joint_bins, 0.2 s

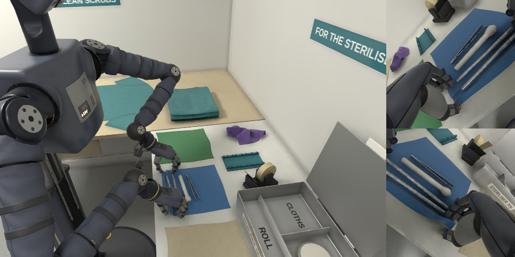R joints 18 39 -65 123 4 -69 53, 374 -80 865, 0 0 -100, 93 37 0, 24, tips 15 27 124, 21 66 126, 4 66 126, -12 67 122, -28 69 109. L joints 65 34 -127 129 6 -90 124, 327 122 865, 0 1 -100, -100 -9 0, 35, tips 15 -21 124, 21 -71 126, 4 -72 126, -13 -72 122, -27 -74 109. Torso joints 813. Base. Camera 496 -663 1611, -6 83 -56, 100 6 -1

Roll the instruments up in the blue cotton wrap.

128 128 128 128 128 128 128 61 128 129 128 128 125 128 128 126 128 128 126 128 128 126 128 128 128 128 127 128 129 128 90 128 127 128 128 130 128 128 130 128 128 130 128 128 129 128 128 128 128 128
